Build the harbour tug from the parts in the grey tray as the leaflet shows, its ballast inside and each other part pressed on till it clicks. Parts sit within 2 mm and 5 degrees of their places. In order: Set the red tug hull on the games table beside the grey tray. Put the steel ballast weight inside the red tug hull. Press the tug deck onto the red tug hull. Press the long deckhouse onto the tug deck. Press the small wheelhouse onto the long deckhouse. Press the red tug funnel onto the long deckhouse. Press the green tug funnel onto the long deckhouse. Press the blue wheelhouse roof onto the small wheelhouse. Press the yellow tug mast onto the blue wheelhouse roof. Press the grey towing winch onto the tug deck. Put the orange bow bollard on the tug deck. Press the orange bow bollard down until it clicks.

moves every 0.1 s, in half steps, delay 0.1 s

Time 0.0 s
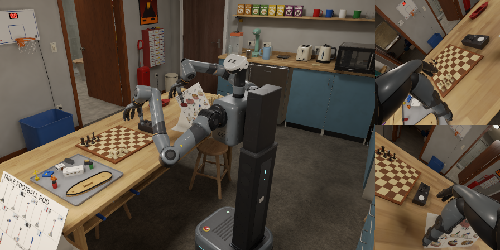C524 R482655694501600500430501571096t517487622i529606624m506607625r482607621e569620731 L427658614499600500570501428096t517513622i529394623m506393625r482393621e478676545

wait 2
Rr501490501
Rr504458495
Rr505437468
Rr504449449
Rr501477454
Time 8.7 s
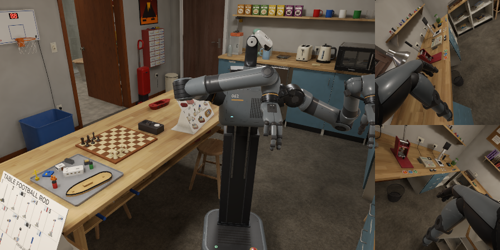C524 R581623490500600501490501401096t517487622i529606623m506607625r487540567e497588534 L678626500500600499511501599096t517513622i529394623m506393625r482393621e698645583

B488500492
B481500487
B474501482
B467501479
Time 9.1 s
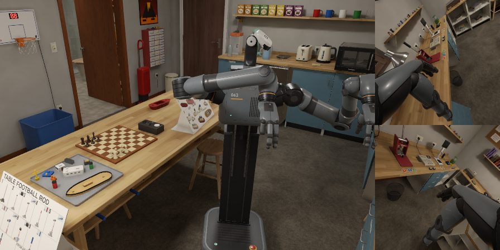C524 R578623498500600501486501401096t517487622i529606623m506607625r487540567e495588545 L675627504500600499514500599096t517513622i529394623m506393625r482393621e698645587

R499496504 L497498503 B461501476
B456501474
B450502469
R499500502 B444502466
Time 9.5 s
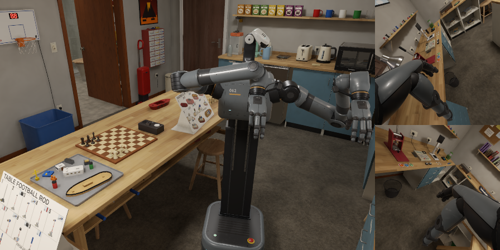C524 R571623517500600501478501402096t517487622i529606623m506607625r487540567e492588571 L667627515500600500522500597096t517513622i529394623m506393625r482393621e698645596

B441502465
B437502463
B434502460
B431503458
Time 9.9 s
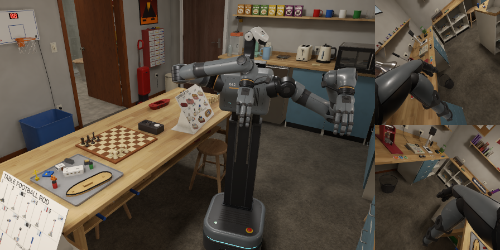C524 R564623546500600501467501406096t517487622i529606623m506607625r487540567e492588609 L660626533500600499533501594096t517513622i529394623m506393625r482393621e700644609

B430503457
B428503457
R501498503 B429503459
B430503458
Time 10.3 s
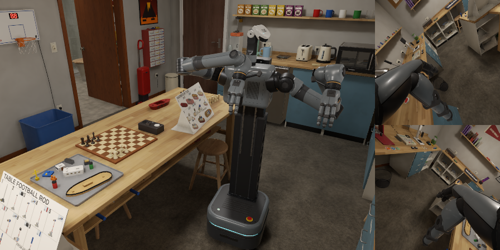C524 R560623580500600501455501411096t517487622i529606623m506607625r487540567e497588651 L653626554500600499546501589096t517513622i529394623m506393625r482393621e703644624

L501500498 B430503458
B432503459
B435503461
B438502464
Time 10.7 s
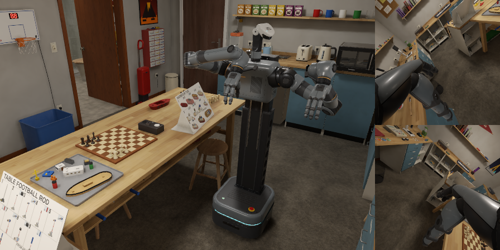C524 R560623613500600501444500417096t517487622i529606623m506607625r487540567e508588691 L650626575500600499557501582096t517513622i529394623m506393625r482393621e708644638

B442502467
L501502496 B446502468
B451502470
B456501474
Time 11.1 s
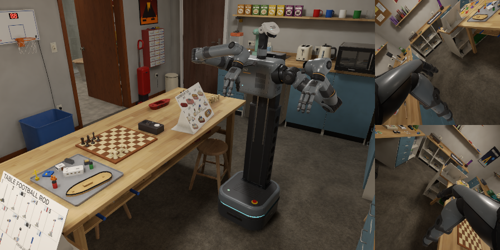C524 R564623638500600501436500423096t517487622i529606623m506607625r487540567e520588722 L649626592500600499565501576096t517513622i529394623m506393625r482393621e713644648

B462501478
B469501481
B476501485
R498502495 L500502496 B483501491
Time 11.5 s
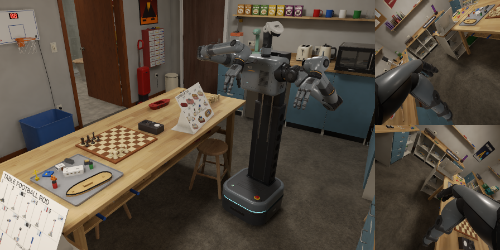C524 R568623654500600500431500427096t517487622i529606623m506607625r487540567e528588739 L650626602500600499569501572096t517513622i529394623m506393625r482393621e717644654

B489500494
R500502496
hold
hold
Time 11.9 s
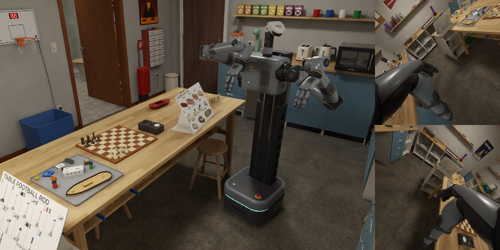C524 R569623655500600501431500428096t517487622i529606623m506607625r487540567e530588742 L651626603500600499570501572096t517513622i529394623m506393625r482393621e718645656

hold
hold
hold
hold
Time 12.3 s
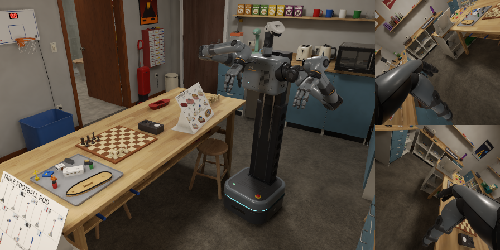C524 R569623656500600501430501428096t517487622i529606623m506607625r487540567e530588742 L650626603500600499570501571096t517513622i529394623m506393625r482393621e718645656

hold
R497500503t500501500
R493500519501504498500t500506502i499494501m500494500
R485500539503508497500t500511502i499489501m500488500
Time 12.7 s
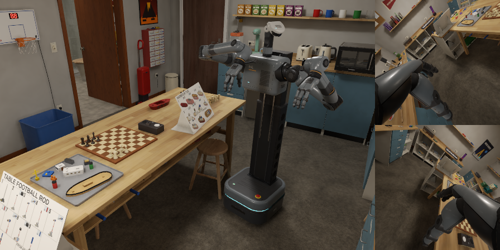C524 R568623657501600501429501429096t517488622i529604624m506606625r487540567e529588743 L650626603500600499570501571096t517513622i529394623m506393625r482393621e718645656

R475500563504510495500t500514502i499488501m500488500
R468500580507514494500t500511500i500495500m500489500
R463500589509516495500t500502499i500495500m500495500
R461500592509516495500t500501499m500496500
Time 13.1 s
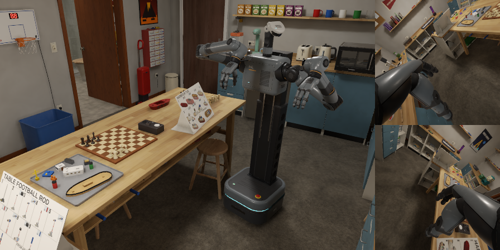C524 R562623673504600505423506437073t517503624i528593625m506591625r487540567e524589756 L650626603500600499570501571096t517513622i529394623m506393625r482393621e718645656

R461502594509516493500t500503500m500497500r500500499
R461502594509518493500t500514500i500494500m500493499r500500497
R461504594509518493500t500501500i500499500m500501500r500501500
R460504596510518496500i500501500m500502500r500500501
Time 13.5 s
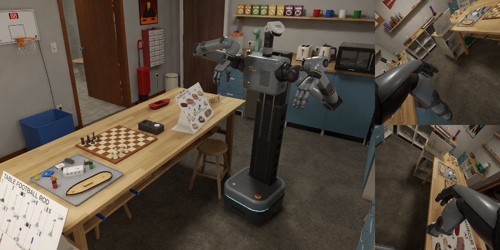C524 R554624694510599509416514447061t517510624i527587625m506587624r487540566e520590776 L650626603500600499570501571096t517513622i529394623m506393625r482393621e718645656

R461504594510516496500
R461504594511516494500
R462504595511518494500
R462504595512516496500
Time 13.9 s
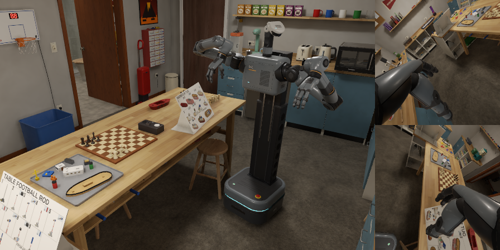C524 R546625715516598514411520460069t517504623i527590625m506590624r487540567e524589798 L650626603500600499570501571096t517513622i529394623m506393625r482393621e718645656

R460504596512516496500
R461504594510516496500
R461506594512516496500
R461506592512516496500
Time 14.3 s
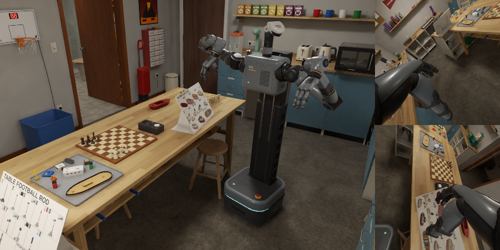C524 R538626736521596520407526473070t517504623i527590625m506590624r487540567e538585821 L650626603500600499570501571096t517513622i529394623m506393625r482393621e718645656

R465506589512516498500
R467506584510514497500e583484561
R472506571510512497500e567492544
R475504557507510498500e551494529
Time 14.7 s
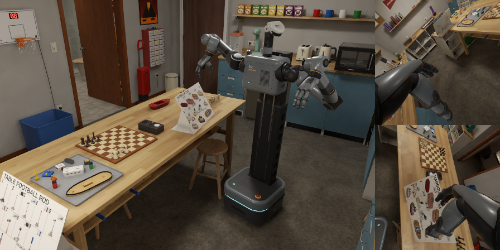C524 R531627754526594524406530485070t517504623i527590625m506590624r487540567e556581834 L650626603500600499570501571096t517513622i529394623m506393625r482393621e718645656

R481504542506508500500e538494519
R487502527504504500500
R494502515503502499500
hold
